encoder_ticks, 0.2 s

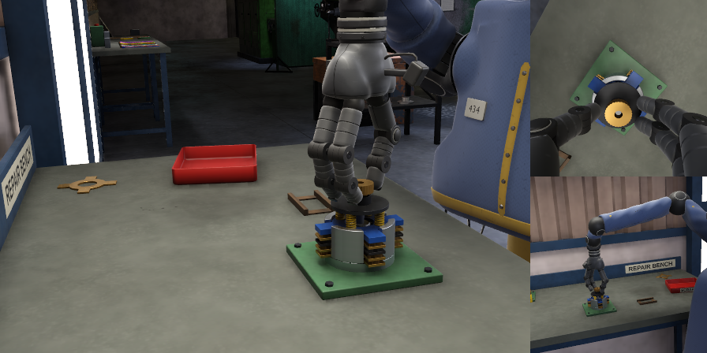R joints 130 -8 -110 82 -70 42 161, 702 274 121, 1 0 -100, 95 33 1, 46, tips 0 -35 177, 15 34 178, -15 34 178. Torso joints 467. Base. Camera 1172 902 347, -45 -85 -27, -88 48 -4
3526,1962,795,2977,1248,2524,3876,46,0,-35,177,15,34,178,-15,34,178,467,0,0,2048

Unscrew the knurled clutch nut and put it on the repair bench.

3526,1960,794,2975,1247,2526,3873,47,0,-36,177,15,34,178,-15,34,178,466,0,0,2048
